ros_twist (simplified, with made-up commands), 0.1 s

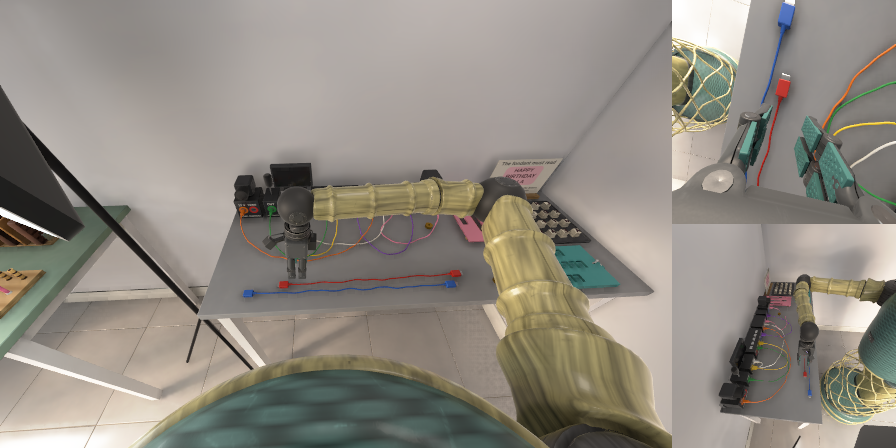R 527 90 81, 0 11 -99, 100 0 -1, 42. Base. Camera 131 -4 645, 71 -3 -71, -5 -100 0

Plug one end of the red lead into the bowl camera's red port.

twist: {linear: {x: -0.038, y: 0.050, z: -0.047}, angular: {x: 0.00, y: 0.00, z: 0.00}}
gripper: {position: 0.042}
cmd_vel: {linear: {x: 0.000, y: 0.000}, angular: {z: 0.00}}
